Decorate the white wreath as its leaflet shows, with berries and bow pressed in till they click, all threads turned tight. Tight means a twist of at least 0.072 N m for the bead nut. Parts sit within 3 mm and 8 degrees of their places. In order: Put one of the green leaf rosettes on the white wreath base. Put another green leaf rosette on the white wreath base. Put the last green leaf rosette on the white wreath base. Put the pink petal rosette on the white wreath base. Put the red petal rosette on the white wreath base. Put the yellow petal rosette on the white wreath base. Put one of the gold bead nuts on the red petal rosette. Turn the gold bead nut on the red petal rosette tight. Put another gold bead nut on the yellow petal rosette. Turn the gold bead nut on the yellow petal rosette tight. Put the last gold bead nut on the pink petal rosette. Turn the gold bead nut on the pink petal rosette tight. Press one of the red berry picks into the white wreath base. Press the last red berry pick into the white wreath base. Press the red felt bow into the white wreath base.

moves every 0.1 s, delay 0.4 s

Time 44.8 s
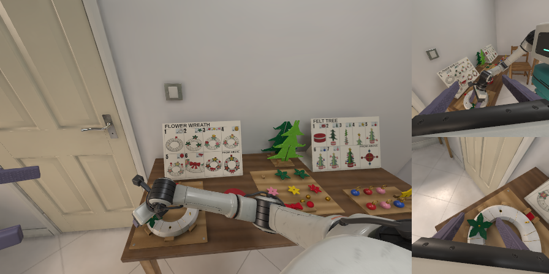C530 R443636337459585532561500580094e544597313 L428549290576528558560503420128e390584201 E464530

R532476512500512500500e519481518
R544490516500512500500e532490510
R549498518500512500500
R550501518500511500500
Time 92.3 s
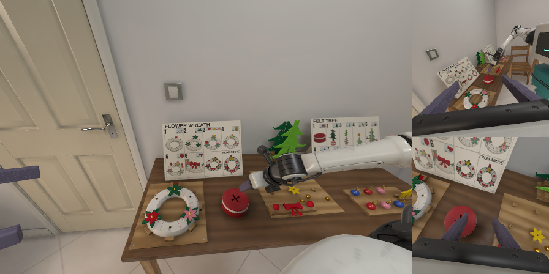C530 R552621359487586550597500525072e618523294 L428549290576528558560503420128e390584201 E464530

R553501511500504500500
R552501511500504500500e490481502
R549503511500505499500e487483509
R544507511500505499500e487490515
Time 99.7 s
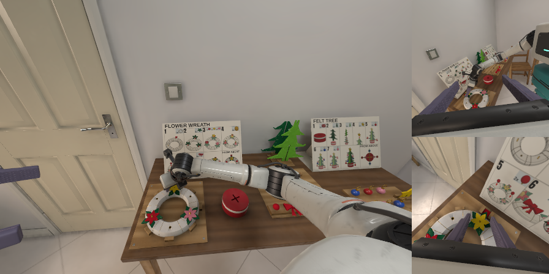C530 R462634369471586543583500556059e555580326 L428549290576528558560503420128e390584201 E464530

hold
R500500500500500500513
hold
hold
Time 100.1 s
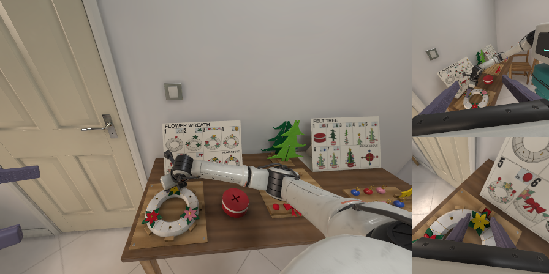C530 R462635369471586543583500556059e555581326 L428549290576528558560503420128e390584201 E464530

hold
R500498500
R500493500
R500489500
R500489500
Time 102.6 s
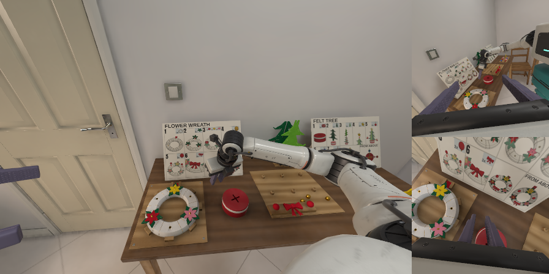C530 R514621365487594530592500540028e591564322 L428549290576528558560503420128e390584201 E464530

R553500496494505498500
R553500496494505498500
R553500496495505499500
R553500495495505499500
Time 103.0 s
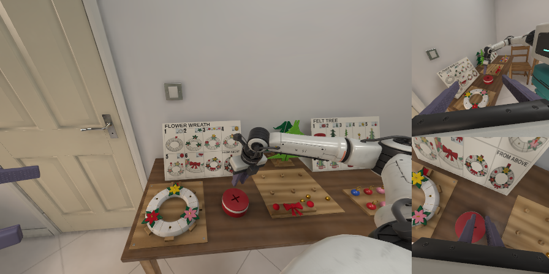C530 R540621362492597523595500532028e610544310 L428549290576528558560503420128e390584201 E464530

R554501495494505498500e507475481
R553501496494505498500e506482483
R553500496495505499500
R553500495495505498500
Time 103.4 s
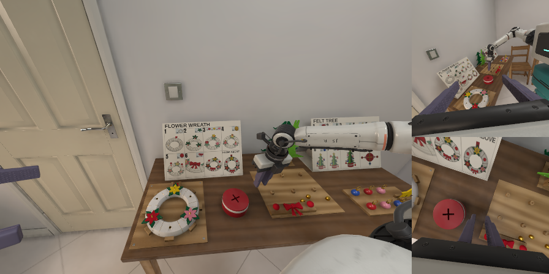C530 R564621360496599515597501525028e616527300 L428549290576528558560503420128e390584201 E464530

R553500496495505498500
R551502496494505499500
R543509496495504499500
R532517497497503499500
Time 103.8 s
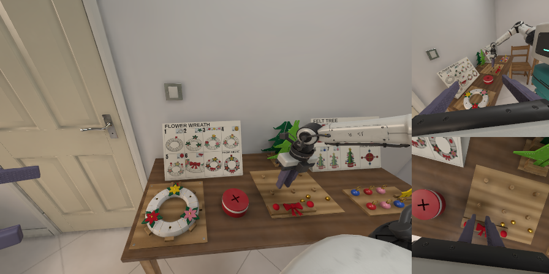C530 R585621358498600508598501518028e617521295 L428549290576528558560503420128e390584201 E464530

R518525499
R507529500
R501525500
R500517500
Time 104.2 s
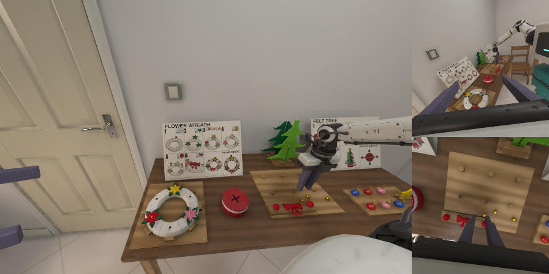C530 R605624357499600501599501511028e618518292 L428549290576528558560503420128e390584201 E464530

R500509500
hold
hold
R500500500
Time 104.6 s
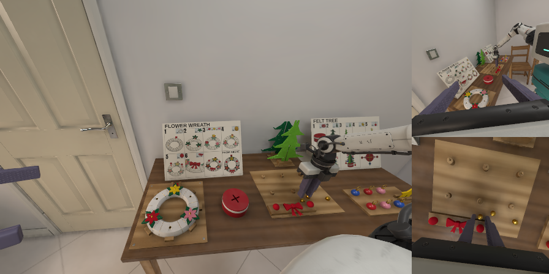C530 R608635356500600500599500511028e617523296 L428549290576528558560503420128e390584201 E464530

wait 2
R500504500
R500509500
R500512500
R500511500
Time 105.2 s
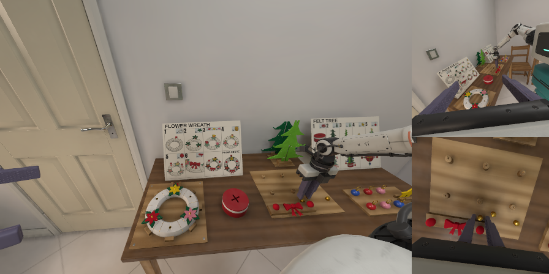C530 R608637356500600500599500511028e617524297 L428549290576528558560503420128e390584201 E464530

R500509500
R500506500
hold
hold
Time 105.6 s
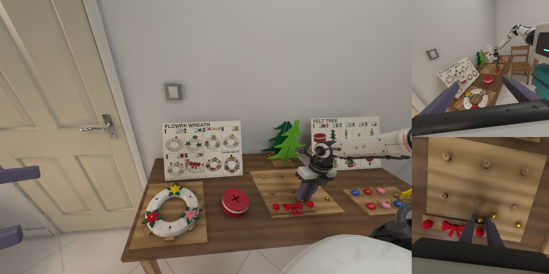C530 R608641356500600500599500511028e617526298 L428549290576528558560503420128e390584201 E464530

hold
R500500500500500500482
hold
hold
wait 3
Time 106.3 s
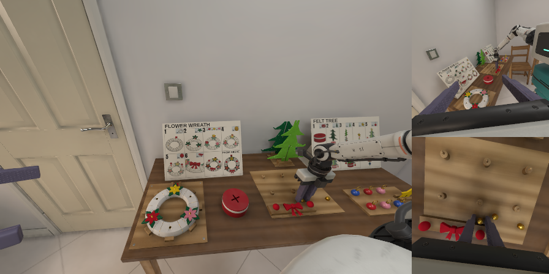C530 R608643356500600500599500510028e617527299 L428549290576528558560503420128e390584201 E464530

R500494500
R500485500500500500504
R500473500500496500500
R500463499499489500500e504486486
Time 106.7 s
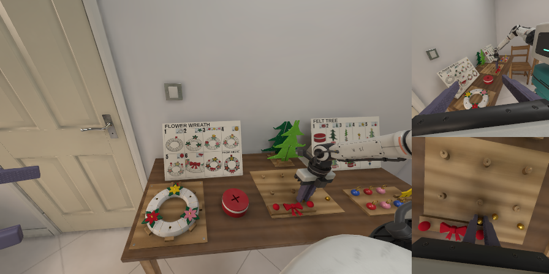C530 R608643356500600500599500510017e617527299 L428549290576528558560503420128e390584201 E464530

R491462498499479500500
R476467496499467500500
R463478495500462500500
R453491493500463500500
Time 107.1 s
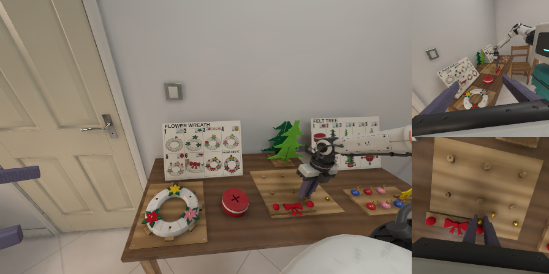C530 R608634356500600500599500515017e617524296 L428549290576528558560503420128e390584201 E464530

R449499492499464500500
R448501492499465501500
R448501492499466501500
R448500491500466501500
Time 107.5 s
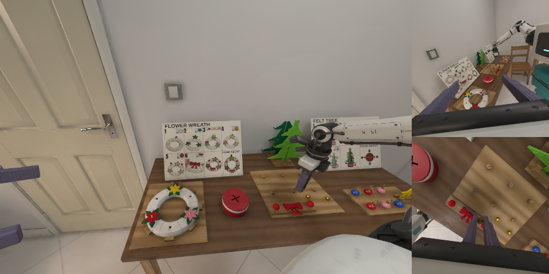C530 R596621355501600501580499561017e618519292 L428549290576528558560503420128e390584201 E464530

R449500491500465501500
R449501492500465500500
R449501492500465500500
R448500492500465500500
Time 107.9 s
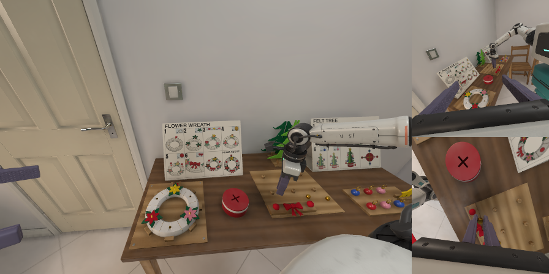C530 R573622351500600500537500593017e617524297 L428549290576528558560503420128e390584201 E464530

R448500491500465500500
R449501491500465500500e472540525
R449501492500465501500
R449500492500465501500
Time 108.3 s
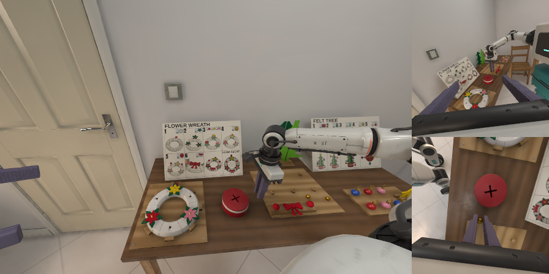C530 R550622347500600500483500599017e613537306 L428549290576528558560503420128e390584201 E464530

R450501491500465500500
R450500492500465500500
R450500492500465500500
R450500493500465500500
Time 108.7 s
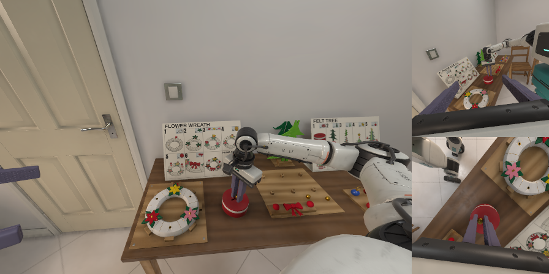C530 R527622344500600500434500575017e600556318 L428549290576528558560503420128e390584201 E464530

R450500493501465500500
R450500493500465501500
R450500493500465501500
R450500493500465501500
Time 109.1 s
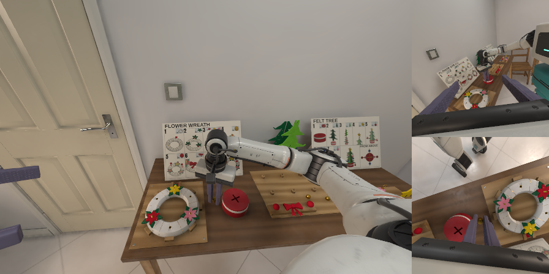C530 R505622340500600500405500530017e580567326 L428549290576528558560503420128e390584201 E464530

R450500494501464501500
R450500494501464501500
R450501494501465501500
R450501495500465501500
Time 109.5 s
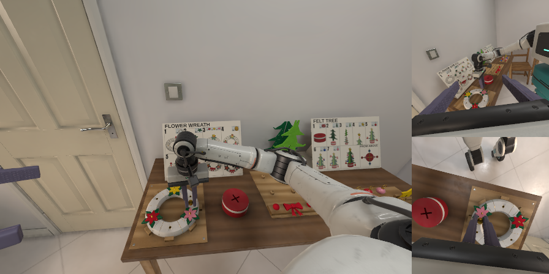C530 R483622337500600499403500477017e558570331 L428549290576528558560503420128e390584201 E464530

R457506496500470501500
R470516497501479501500
R483521498501488501500
R493518499
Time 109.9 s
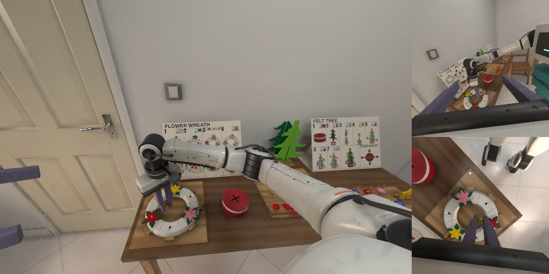C530 R460622334500600500429500429017e537567331 L428549290576528558560503420128e390584201 E464530

R499512500500499501500
R501506500
hold
hold
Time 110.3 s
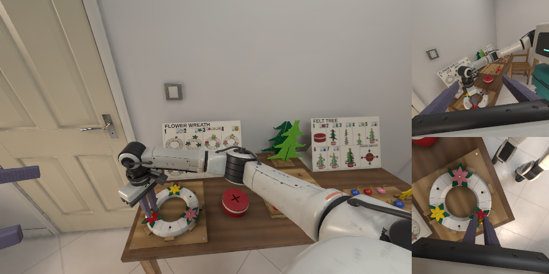C530 R449630333500600500452501412017e523567327 L428549290576528558560503420128e390584201 E464530

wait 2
R500503500
R500506500
R500507500
R500506501
R500505500
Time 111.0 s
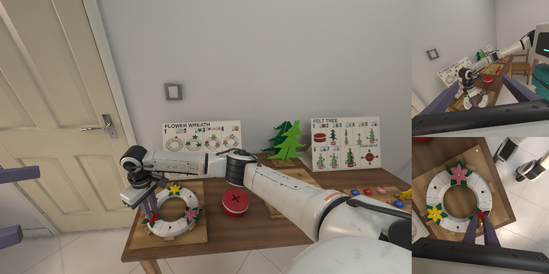C530 R449631333500600500452500412017e524568327 L428549290576528558560503420128e390584201 E464530

R500504500
hold
hold
R499500499500522500500e498506497
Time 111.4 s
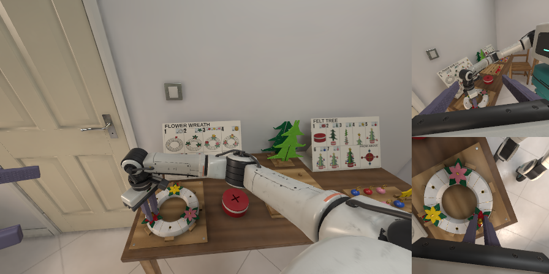C530 R449634333500600500452500412017e524568327 L428549290576528558560503420128e390584201 E464530

R498500498499544500500
R498500498499551500500
R497500499500551500500
R497501499500551500500e497509494
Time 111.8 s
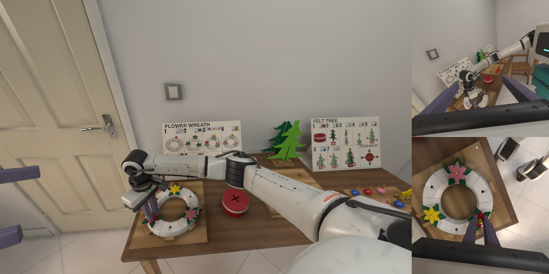C530 R449635333500600500452500412017e524569327 L428549290576528558560503420128e390584201 E464530

R497501499500552501500
R497501500500552501500
R497501500500551500500
R497501501500551500500e495509492
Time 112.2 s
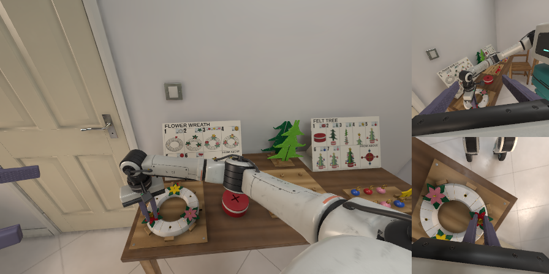C530 R448635333500600500406500466017e522572325 L428549290576528558560503420128e390584201 E464530

R497501501500552501500
R498501502500552501500
R498501502500551500500
R499501502500551500500
